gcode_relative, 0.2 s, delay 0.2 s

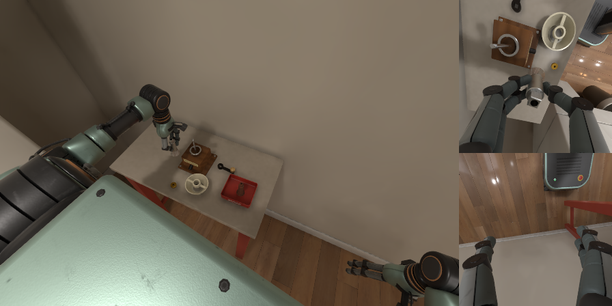R 365 -311 169, 0 0 -100, 0 100 0, 126, tips 0 -75 146, 12 74 147, -12 74 147. L 417 499 221, 0 0 -100, -94 -33 0, 13, tips 0 18 145, 12 -14 147, -12 -12 146. Base. Head 32 54. Camera 115 40 848, 50 31 -81, 52 -85 0

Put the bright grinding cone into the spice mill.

T1 G91 G1 X0.4 Y-0.2 Z-0.2
T2 G91 G1 X31.7 Y-10.8 Z9.8 A0.0 B-0.2 C1.9 S0.3
